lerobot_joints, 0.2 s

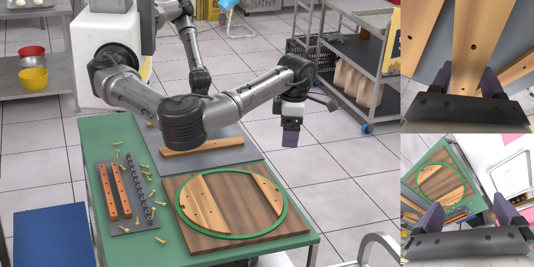R joints 97 55 -87 98 95 -98 44, 532 -320 1281, 0 0 -100, 0 -100 0, 94. L joints 58 78 -116 129 41 -54 -61, 231 372 922, 0 0 -100, -77 63 0, 57. Torso joints 594. Base. Camera 413 -1538 1982, -8 86 -51, 99 10 1
{"right_j1.pos": 97.4, "right_j2.pos": 54.6, "right_j3.pos": -87.1, "right_j4.pos": 98.3, "right_j5.pos": 95.5, "right_j6.pos": -98.2, "right_j7.pos": 44.1, "right_grip.pos": 100, "left_j1.pos": 57.7, "left_j2.pos": 78.5, "left_j3.pos": -115.6, "left_j4.pos": 128.5, "left_j5.pos": 41.3, "left_j6.pos": -54.1, "left_j7.pos": -60.8, "left_grip.pos": 61, "t1.pos": 593.7, "forward.pos": 0.0, "left.pos": 0.0, "turn_left.pos": 0.0}

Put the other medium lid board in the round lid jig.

{"right_j1.pos": 97.4, "right_j2.pos": 54.7, "right_j3.pos": -87.1, "right_j4.pos": 98.3, "right_j5.pos": 95.5, "right_j6.pos": -98.3, "right_j7.pos": 44.1, "right_grip.pos": 100, "left_j1.pos": 57.3, "left_j2.pos": 68.9, "left_j3.pos": -111.6, "left_j4.pos": 128.5, "left_j5.pos": 43.0, "left_j6.pos": -61.0, "left_j7.pos": -46.2, "left_grip.pos": 51, "t1.pos": 593.7, "forward.pos": 0.0, "left.pos": -0.2, "turn_left.pos": 0.0}
